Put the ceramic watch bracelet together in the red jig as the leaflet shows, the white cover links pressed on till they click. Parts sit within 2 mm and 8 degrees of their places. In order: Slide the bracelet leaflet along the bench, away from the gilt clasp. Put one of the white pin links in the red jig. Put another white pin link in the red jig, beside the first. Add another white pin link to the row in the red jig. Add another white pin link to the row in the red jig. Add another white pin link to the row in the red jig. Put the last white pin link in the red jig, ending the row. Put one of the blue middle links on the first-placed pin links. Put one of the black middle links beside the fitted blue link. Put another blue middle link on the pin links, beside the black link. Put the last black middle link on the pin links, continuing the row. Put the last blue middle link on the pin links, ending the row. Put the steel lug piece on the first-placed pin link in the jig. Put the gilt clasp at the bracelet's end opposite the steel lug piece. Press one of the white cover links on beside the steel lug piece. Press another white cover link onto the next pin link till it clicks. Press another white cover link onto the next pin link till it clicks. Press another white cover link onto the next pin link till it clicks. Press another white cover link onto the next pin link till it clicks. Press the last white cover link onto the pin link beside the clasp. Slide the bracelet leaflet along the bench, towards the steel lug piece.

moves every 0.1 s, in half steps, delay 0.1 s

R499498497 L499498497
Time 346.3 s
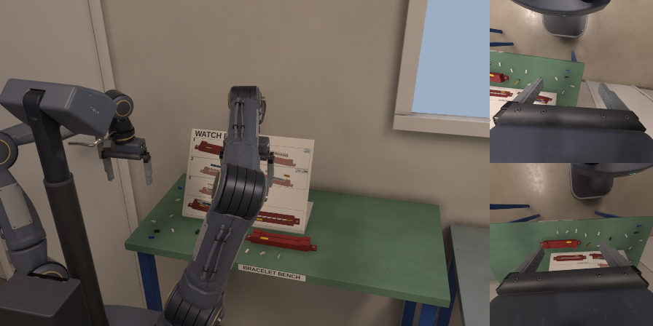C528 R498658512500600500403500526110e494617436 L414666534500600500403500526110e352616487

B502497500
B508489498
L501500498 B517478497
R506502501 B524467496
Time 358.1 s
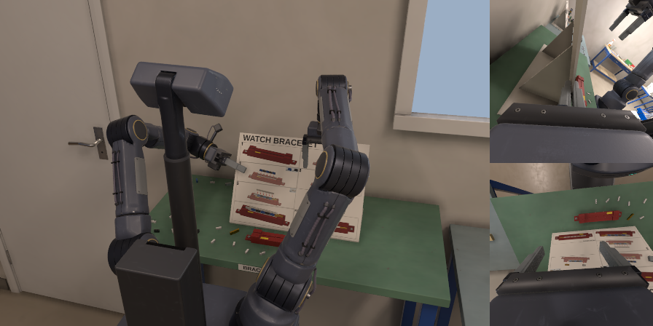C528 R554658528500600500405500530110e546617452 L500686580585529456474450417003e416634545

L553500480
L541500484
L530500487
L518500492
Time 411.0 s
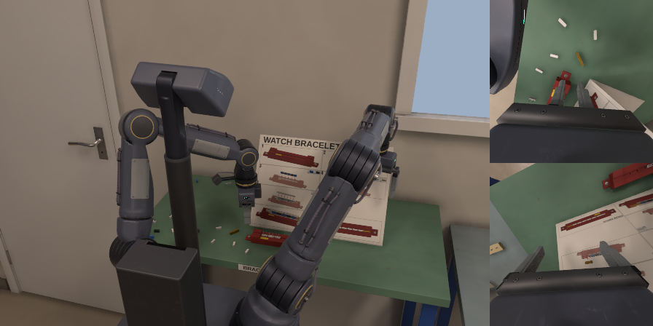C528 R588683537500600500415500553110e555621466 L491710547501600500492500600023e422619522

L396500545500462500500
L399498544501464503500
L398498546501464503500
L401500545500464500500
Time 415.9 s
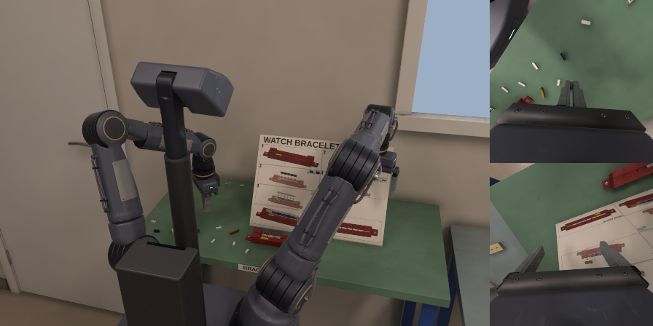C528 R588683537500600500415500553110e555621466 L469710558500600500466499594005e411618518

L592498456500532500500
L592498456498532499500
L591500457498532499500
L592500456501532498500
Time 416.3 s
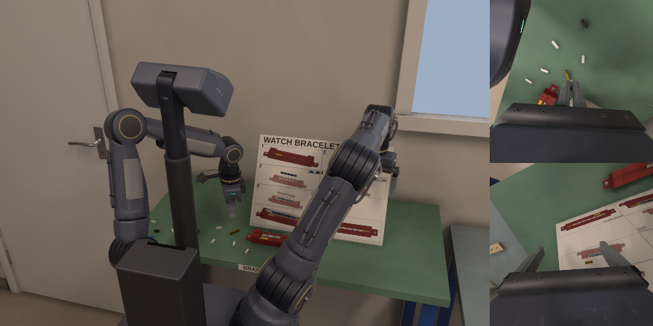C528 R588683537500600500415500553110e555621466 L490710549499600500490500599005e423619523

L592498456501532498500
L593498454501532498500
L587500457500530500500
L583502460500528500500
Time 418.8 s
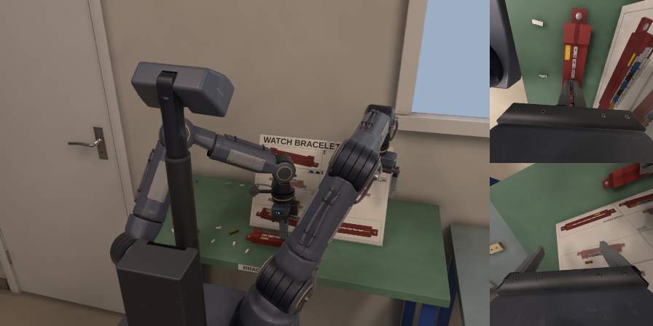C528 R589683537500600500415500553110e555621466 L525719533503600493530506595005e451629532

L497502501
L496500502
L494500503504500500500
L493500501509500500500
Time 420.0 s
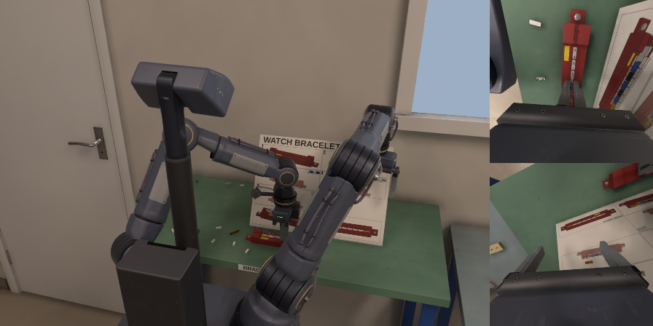C528 R589683537500600500415500553110e555621466 L524720533499600500530500595005e453629529

hold
hold
hold
hold
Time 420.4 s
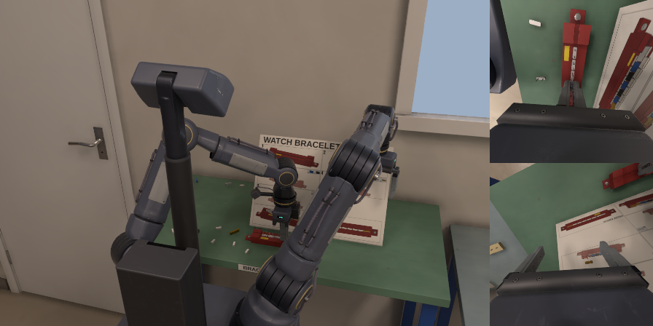C528 R589683537500600500415500553110e555621466 L525720533500600500530500595007e453629529

hold
hold
hold
R504498489500502500500 L496486495
R515498478500506500500 L493470496
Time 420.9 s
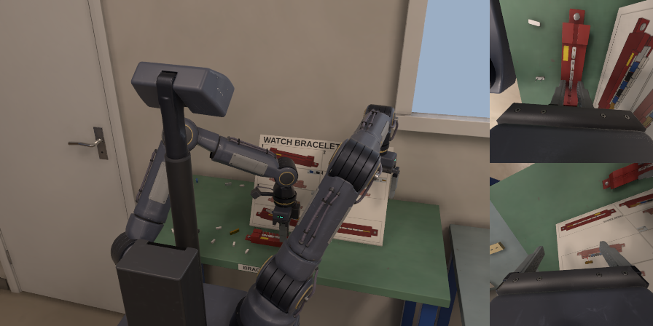C528 R589683537500600500415500553110e555621466 L524720533500600501530500596023e453628528

R527498465501508498500 L476458505
R536498454501510498500 L453458514
R540498447502512501500 L427470523
R543498444500514500500 L410482529500502500500
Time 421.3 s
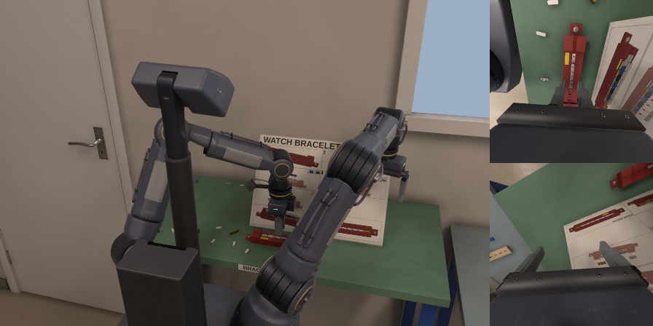C528 R596683529500600500419500559110e554620461 L518712535500600501530499595023e442624527

R540498449500512500500 L403490530
R534498457500510500500 L400496530499502502500
R525498468500506500500 L401498529499502502500
R518500476 L400500530
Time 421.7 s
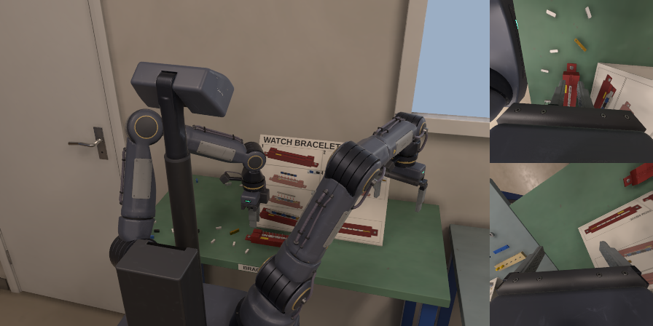C528 R604683519500600500424499565110e553620459 L497710541500600500531500595023e424620525

R508498486 L402500531500502500500
R503498490 L399498532
R500498496 L399498532
L400500530500502500500
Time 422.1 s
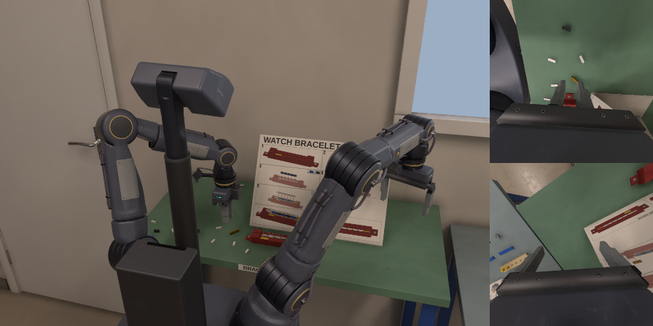C528 R606683516500600500424500565110e553620459 L476710548501600500532500595023e409618518

L400500530
L403498530501502503500
L403498530501502503500
L403500530
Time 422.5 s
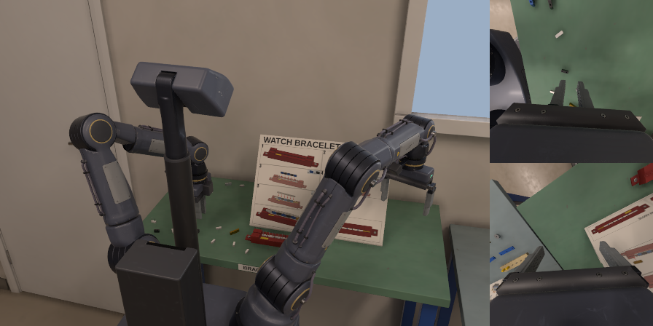C528 R606683516500600500424500565110e553620459 L455710555500600500534500594023e399617509

L400500530500502500500
L404500531
L407504530
L411510527502502501500
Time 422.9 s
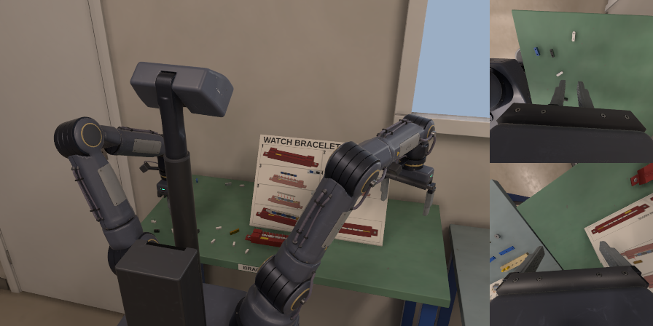C528 R606683516500600500424500565110e553620459 L434711562501600500535500594023e395617502

L425518522
R499498497500502500500 L442524517
L465526510
L484526504
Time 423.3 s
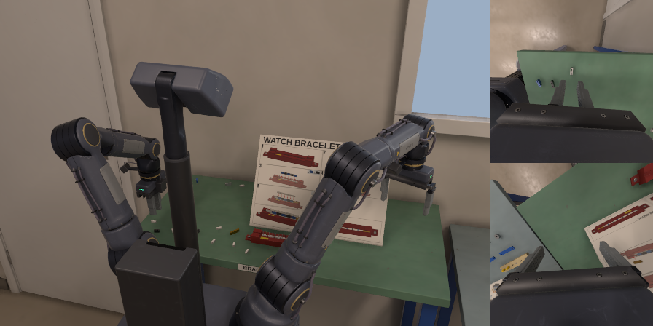C528 R606683516500600500425500566110e553620459 L419715567501600500536500593023e395618503

L494520499
L498512499
hold
hold
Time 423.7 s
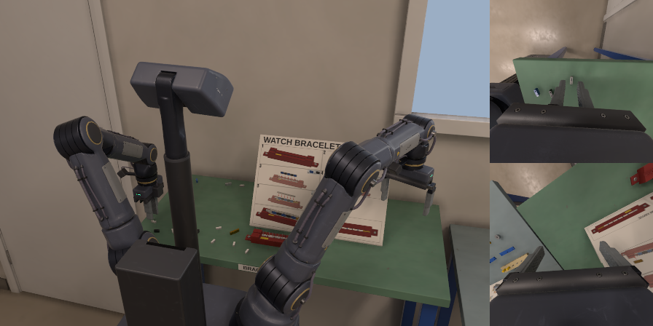C528 R606683516500600500425500566110e553620459 L418719567500600500536500593023e395618505

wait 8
L501500498
hold
hold
hold
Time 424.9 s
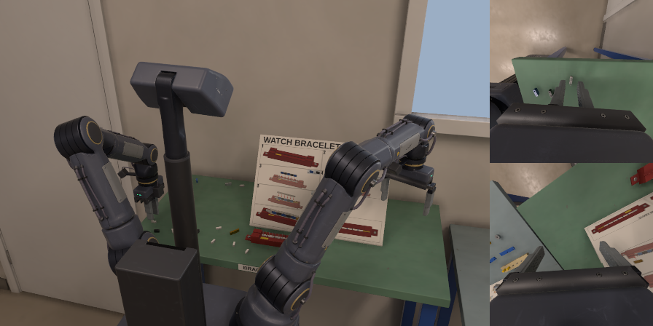C528 R606683516500600500425500566110e553620459 L418719567500600500536500593023e395618505

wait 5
L498508496
L498518496
L499522497
L499518497
L498514499
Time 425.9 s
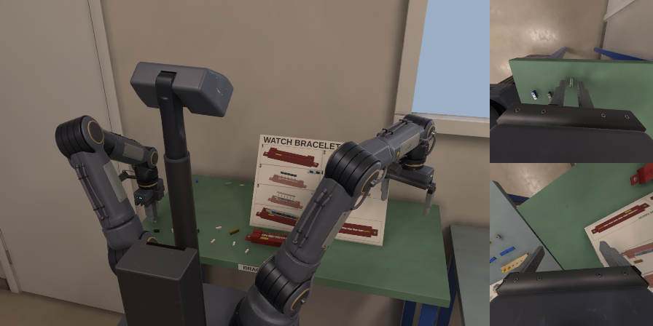C528 R606683516500600500425500566110e553620459 L418723567500600500536500593023e396618507

L498508499
hold
hold
L499500497500500500477
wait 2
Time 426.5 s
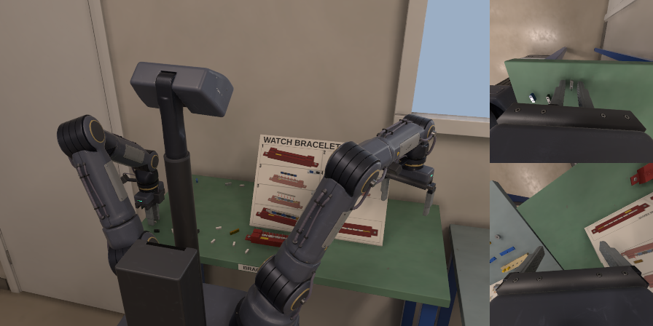C528 R606683516500600500425500566110e553620459 L418725567500600500536500593023e396618508

L498498499
hold
hold
hold
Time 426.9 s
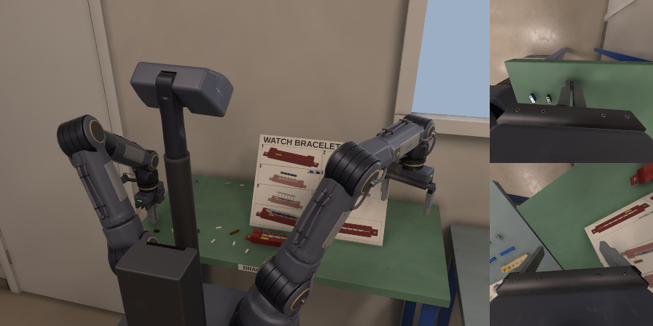C528 R606683516500600500425500566110e553620459 L418724567500600500536500593005e396618508

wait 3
L499484497
L502466497
L517450494500498500500
L537444487
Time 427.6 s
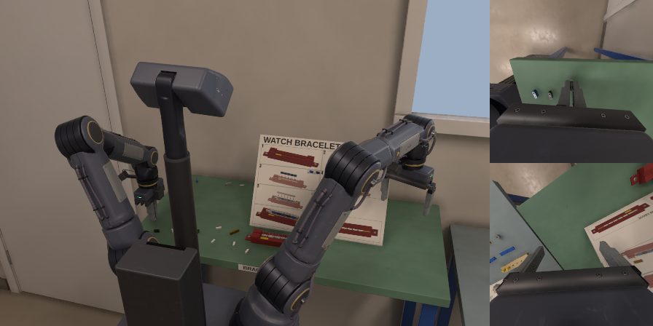C528 R606683516500600500425500566110e553620459 L419718566500600500535500594005e395618504

L564452477
L584468470
L598482466500498500500
L600492465
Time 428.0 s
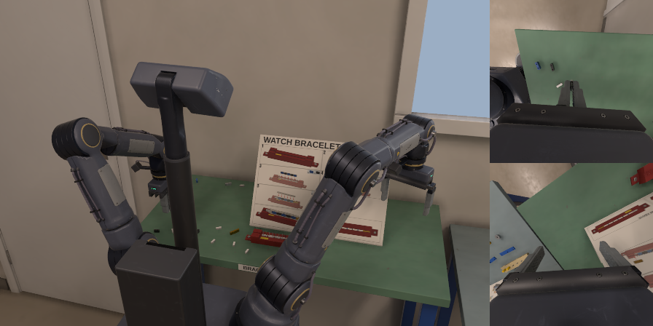C528 R607683516500600500425500566110e553620459 L436711561499600501534500594005e396617503

L600498465498498499500
L600500465
L600500465
L600500465501498498500
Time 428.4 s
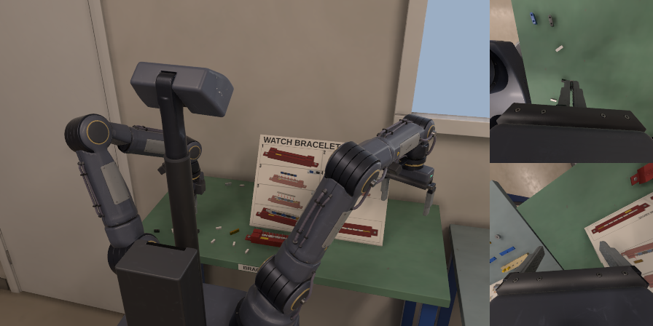C528 R607683516500600500425500566110e553620459 L459710554499600500533500594005e402618512

L600498465
L600498465
L599500467
L598500466499498497500
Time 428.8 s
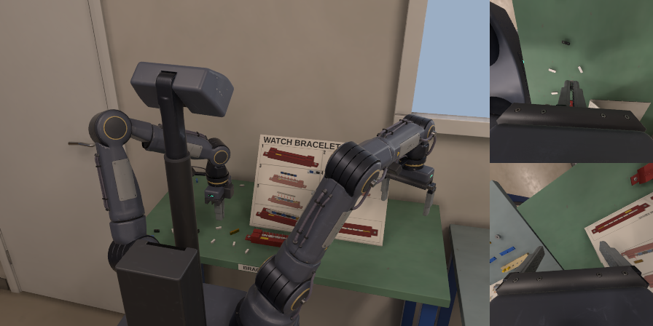C528 R607683516500600500425500566110e553620459 L481710547499600500532500595005e415619521

L598498466
L600498465501498498500
L600500465
L599500464500498500500
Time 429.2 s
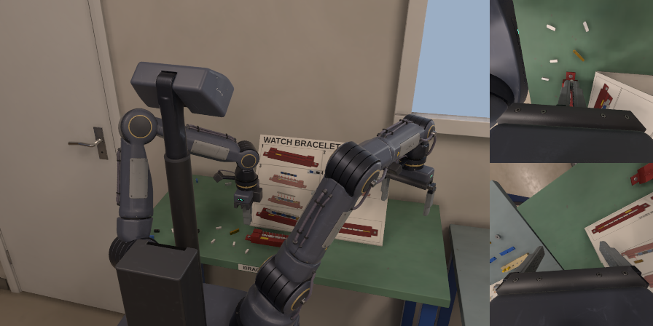C528 R607683516500600500425500566110e553620459 L503710540500600500531500595005e432622527

L594500468
L588500472
L578502473
L561504477501498498500
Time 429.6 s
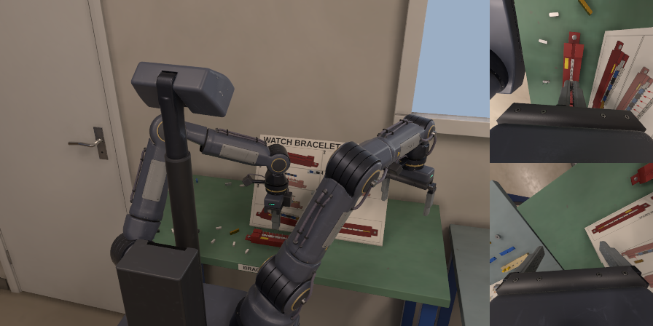C528 R607683516500600500425500566110e553620459 L522711534499600500530500595005e449626528

L544506484
L527510490
L509510496
L501506498
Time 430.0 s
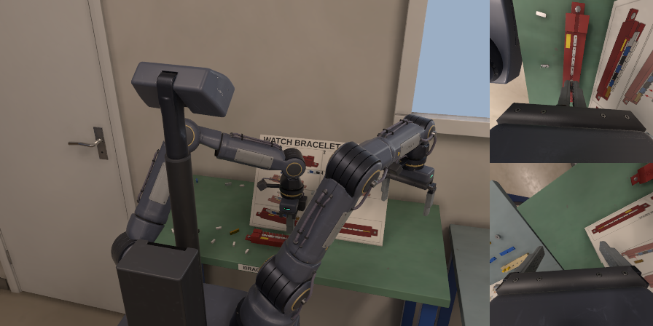C528 R607683516500600500425500566110e553620459 L529713531500600500529500596005e455629527

hold
L497500498
hold
hold
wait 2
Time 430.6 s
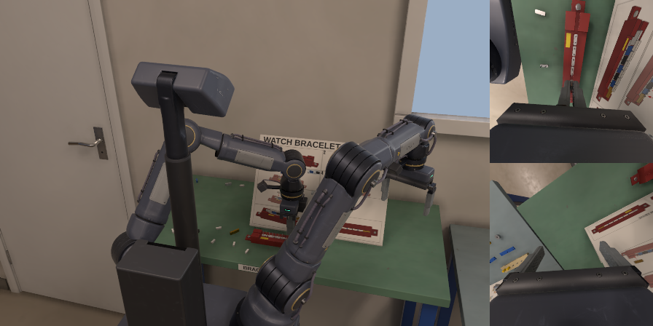C528 R607683516500600500425500566110e553620459 L529713531500600500529500596005e455629528

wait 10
L497506498497500498500
L497512498495500497500
L497516498493500496500
L498518499491500495500
L498518499493500496500
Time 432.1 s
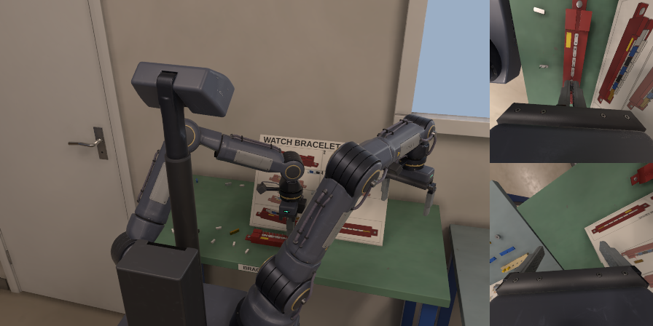C528 R607683516500600500425500566110e553620459 L529716531502600496529503596005e455630530

L497514498495500497500
L498508496
L498506499
L496502502
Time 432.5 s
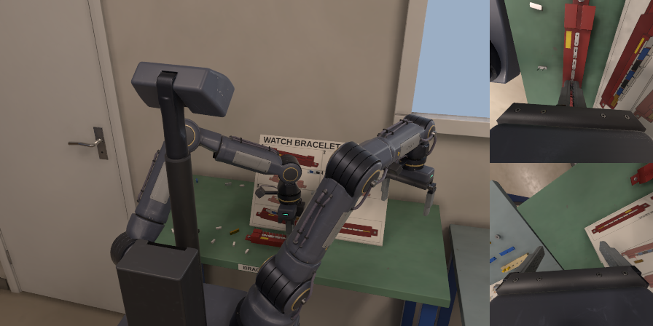C528 R607683516500600500425500566110e553620459 L529719531504600493530506595005e455631531

L495500504
L494500503504500500500
L493500501509500500500
L494502499510500503500
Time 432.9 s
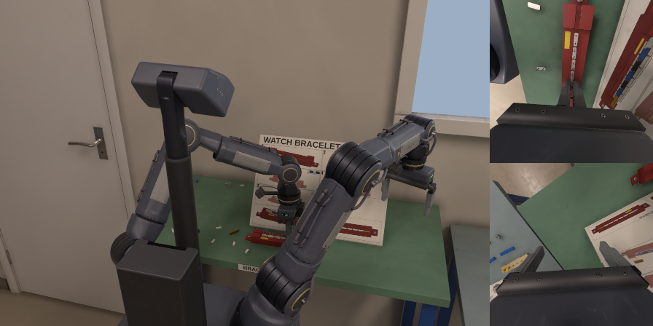C528 R607683516500600500425500566110e553620459 L529719531504600495530504595005e454630531

L496502500509500508500
L496502500
L497502498502500504500
hold
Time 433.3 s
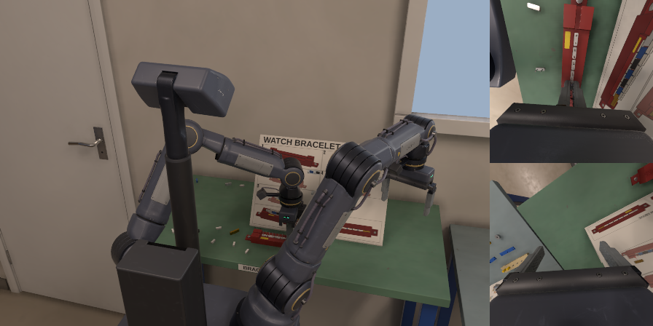C528 R607683516500600500425500566110e553620459 L529720531501600500530500596005e457631529

hold
hold
L497498498500500500518
hold
hold
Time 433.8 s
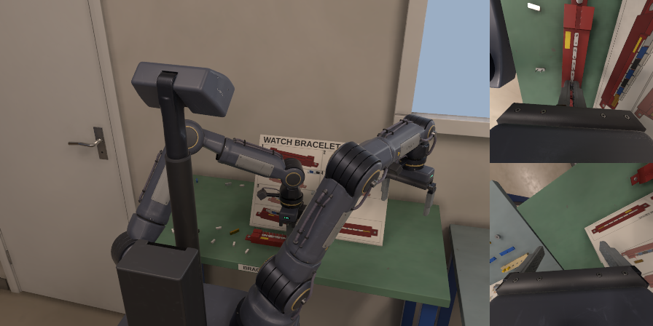C528 R607683516500600500425500566110e553620459 L529720531500600500530500595010e457631529

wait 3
L498500499
hold
hold
R482502499501498498460 L498484499
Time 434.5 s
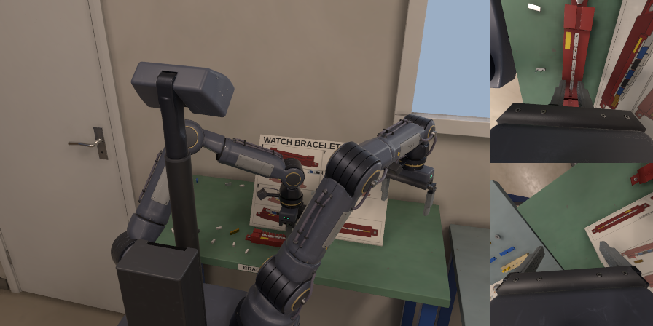C528 R607683516500600500425500566110e553620459 L529720531500600500530500595023e457631529

R466508499501496498460 L496468500500498500500
R445512499500492500460 L484456504500490500500
R433518501500490500500 L468454512500478500500
R417522501500488500500 L450458520500470500500
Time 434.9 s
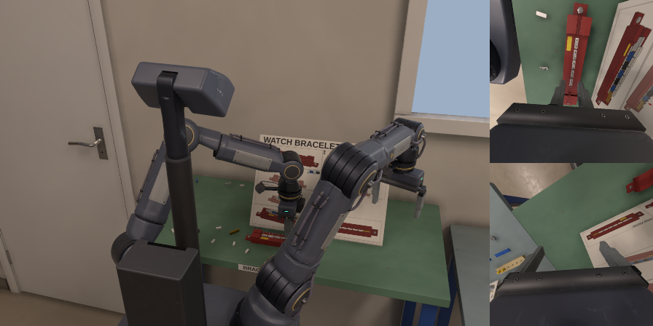C528 R597686517500600501422500562099e549618454 L526712533500600500522500598023e452627527

R409526499500488500460 L436464523500466500500
R403528500500486500460 L430470527500464500500
R403528500500486500460 L429474528500464500500
R403528500499486502460 L428478530500464500500
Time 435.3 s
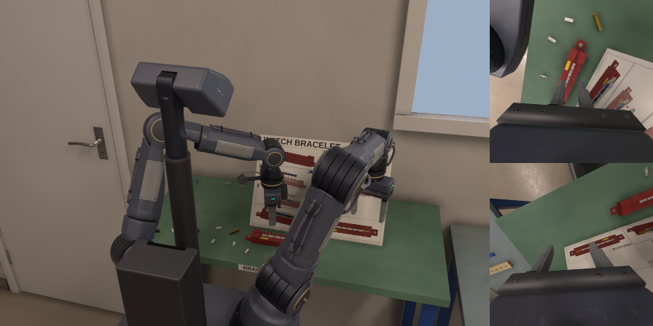C528 R576693517501600500416501554056e543617447 L512705538500600500495500600023e438622525

R404528498499486502468 L427478527502466501500
R403528500502486501500 L426478529502466501500
R406526499502488501500 L427478527500466500500
R403528500500488500500 L426478529500464500500
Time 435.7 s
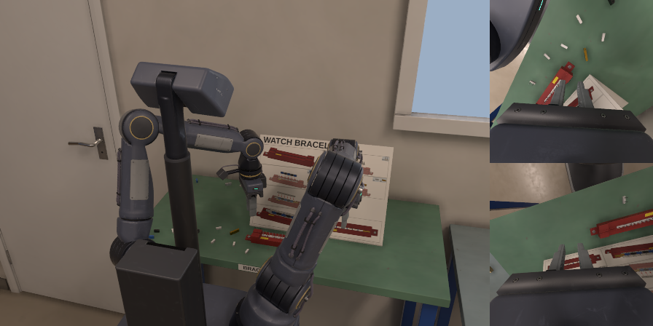C528 R556699517500600501411500545024e541617443 L496701545501600500469500595023e425618520

R405528501500486500500 L427480527499464502500
R404528498499486502500 L427480527499464502500
R406530499499486502500 L429478528500466500500
R410534500502486501500 L426476529500464500500
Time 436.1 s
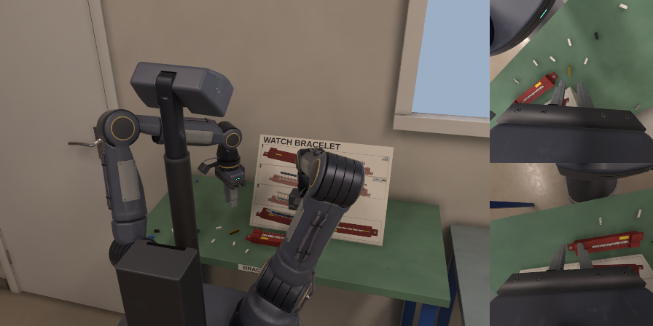C528 R535706517501600500407501536024e543617445 L481696551500600500445500584023e414616515

R419536500502488501500 L427480527500464500500
R434538499499490502500 L427480527500464500500
R452538500499492502500 L429478528499464502500
R470534499502494501500 L429478528501464503500
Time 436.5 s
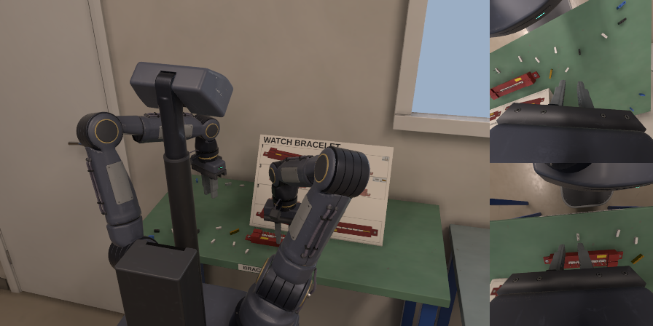C528 R521714517501600500404501528024e547617454 L465692558500600500425501566023e405616510

R485530498502496501500 L427478527502464501500
R495518497 L427478527500466500500
R499510497 L428478530500466500500
R500504500 L431480528500466500500
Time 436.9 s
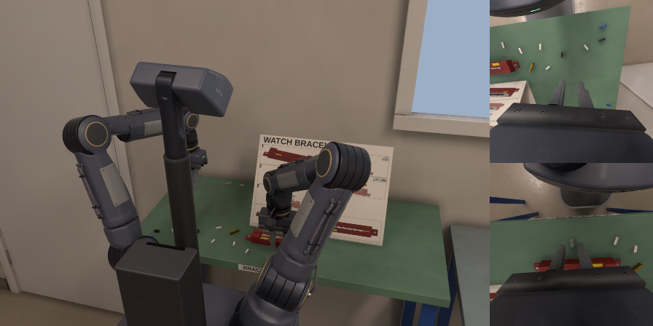C528 R519719517500600500404500527024e548618457 L449688564501600500410501544023e400616505

L433480524502466501500
L442482520501472503500
L453486517499478502500
L462490515500484500500
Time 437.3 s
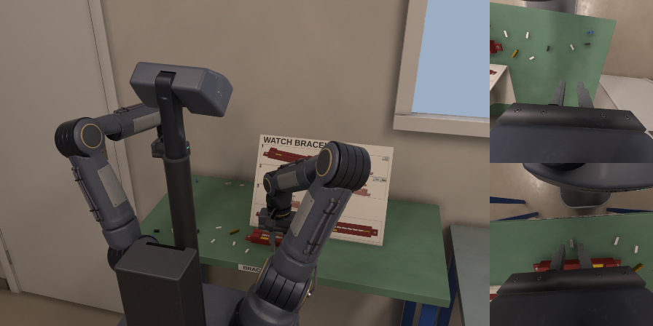C528 R519719517500600500404500527024e548618458 L437684569500600500403500523023e397617502

L472490509500490500500
L481492505
L492496502
L497498501
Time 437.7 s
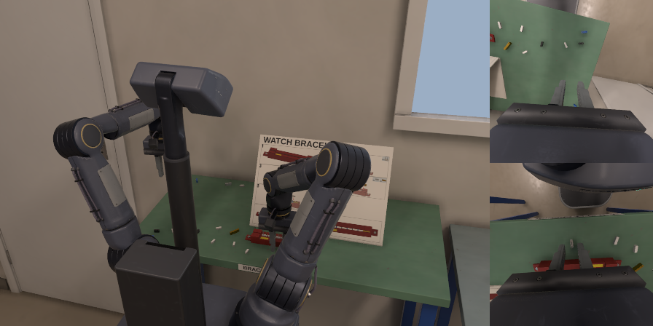C528 R519719517500600500404500527024e548618458 L432683571500600499402500519023e397617502

hold
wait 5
L502500497
hold
hold
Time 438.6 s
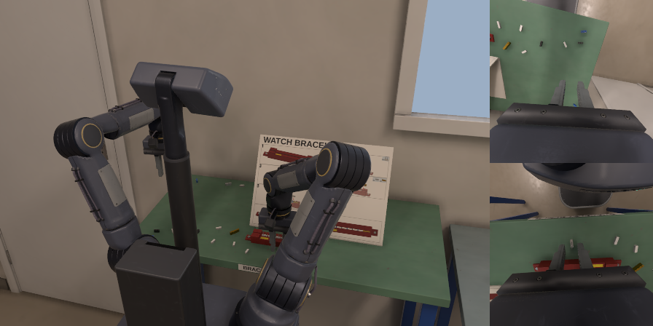C528 R519719517500600500404500527024e548618458 L433683571500600500402500519023e397617502

hold
L499498497
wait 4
R499508497500498500500
R498518496
R497522498500498500500
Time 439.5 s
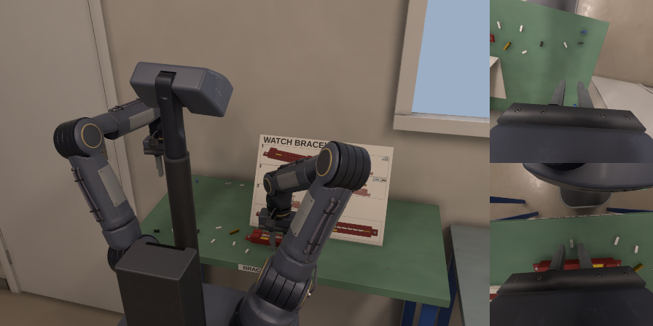C528 R519720517500600500403500526024e548618460 L433683571500600500402500519023e397617502

R499520497
R501514498
R501508498
hold
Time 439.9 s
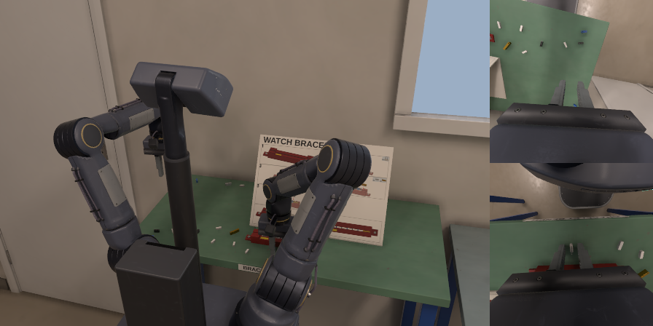C528 R519724517500600500403500525024e549618463 L433683571500600500402500519023e397617502

hold
R499498497500500500476
hold
hold
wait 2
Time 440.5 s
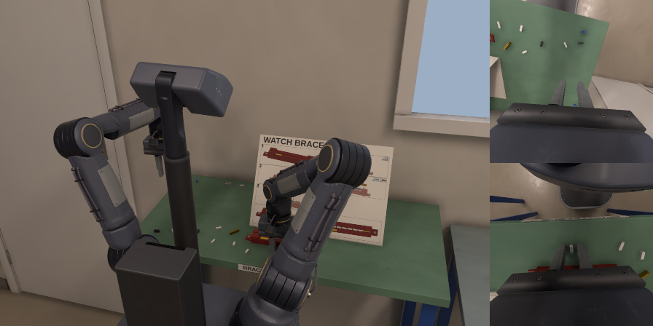C528 R519724517500600500403500525009e549618463 L433683571500600500402500519023e397617502

hold
hold
hold
R498488499
R498476499500496500500
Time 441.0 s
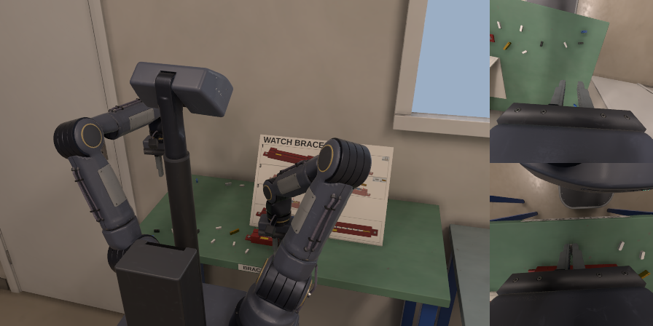C528 R519724517500600500403500525005e549618462 L433683571500600499402500519023e397617502

R501474498500486500500
R501480498500478500500
R501482498500470500500
R502480501500466500500
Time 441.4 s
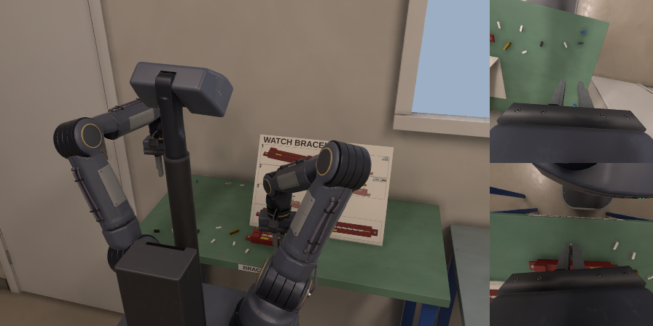C528 R519719517500600500401500510005e548618458 L433683571500600499402500519023e397617502

R503478502500466500500
R506478501500466500500
R507480504500466500500
R509482505500464500500
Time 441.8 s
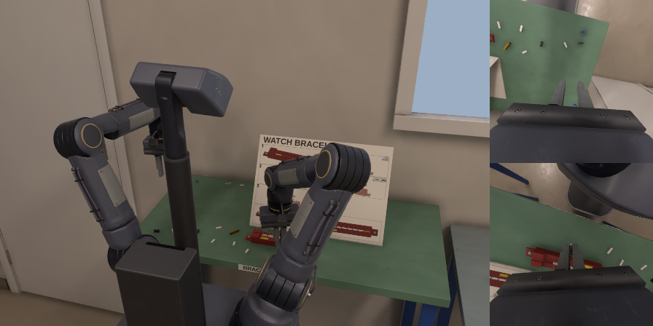C528 R520714518500600500401500484005e547617455 L433683571500600500402500519023e397617502

R510484506500464500500
R511486509501466498500
R513488510501466498500
R513492510500466500500
